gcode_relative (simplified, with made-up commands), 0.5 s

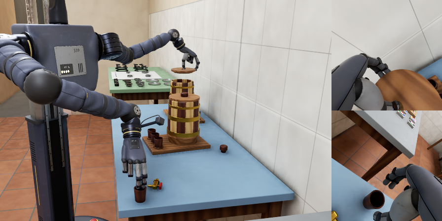R 516 -24 77, 0 0 -100, 81 -59 0, 56, tips 15 11 124, 24 82 125, 6 82 125, -10 40 66, -21 39 60. L 86 823 319, 1 0 -100, -59 -81 0, 54, tips 15 -12 125, 24 -81 126, 7 -81 125, -10 -43 56, -22 -42 51. Base. Camera 1146 -629 559, -63 73 -27, 76 66 2

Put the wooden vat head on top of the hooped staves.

T2 G91 G1 X-52.2 Y53.3 Z-42.4 A0.1 B0.0 C1.6 S39.8
